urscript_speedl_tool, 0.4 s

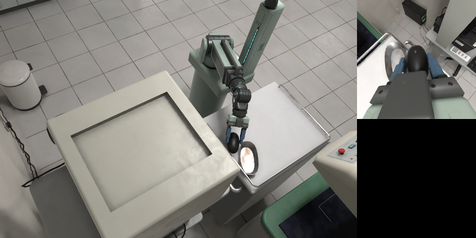R 403 1304 681, -7 70 -72, -100 0 9, 57. Camera 2341, 9 85 51, 99 -10 0

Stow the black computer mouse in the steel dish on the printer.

speedl(in_tool([-0.039, -0.187, 0.002, 0.04, -0.18, -0.04]), a=5)
rq_move(117)
